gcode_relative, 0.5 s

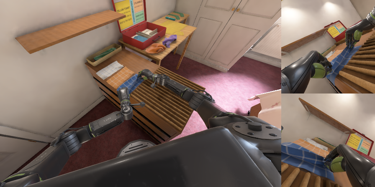R 648 -158 721, 44 51 -74, 66 38 65, 0, tips 16 45 123, 21 54 126, 5 51 125, -12 47 121, -27 49 109. L 526 -23 721, 65 -6 -76, -76 -4 -64, 0, tips 15 -45 124, 23 -53 126, 4 -49 126, -13 -47 122, -27 -49 109. Base. Head -15 55. Camera 92 -20 1304, 55 -15 -82, -26 -97 0

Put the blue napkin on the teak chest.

T1 G91 G1 X5.8 Y3.5 Z-0.8 A0.6 B-3.7 C-1.0 S0.2
T2 G91 G1 X2.5 Y2.5 Z-3.9 A0.2 B-3.1 C1.0 S0.0
